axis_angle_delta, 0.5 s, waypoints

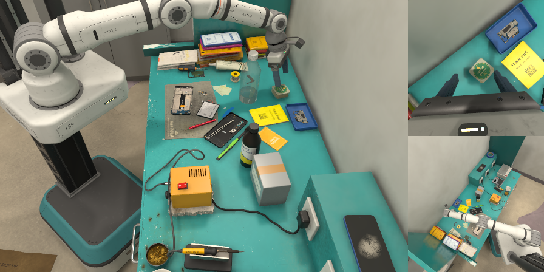R 492 673 73, 28 7 -96, 24 -97 0, 84. Camera 941 -297 869, -44 50 -74, 75 66 0

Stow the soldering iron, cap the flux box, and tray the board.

position: -3.9 0.9 4.3
